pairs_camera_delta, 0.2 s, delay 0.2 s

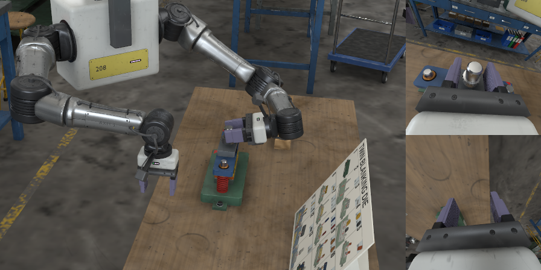R -114 132 1553, -3 87 48, -99 -9 12, 64. L 77 -10 1743, -98 13 14, 6 -49 87, 46. Base. Camera 1003, 3 -87 -49

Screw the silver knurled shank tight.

R: position x=+1 y=+0 z=+1 rotation rx=-0.1 ry=+0.0 rz=+0.0 | L: position x=-2 y=-1 z=+0 rotation rx=+4.1 ry=+0.5 rz=-38.7 | base forward=+0 left=+0 turn_left=+0.0
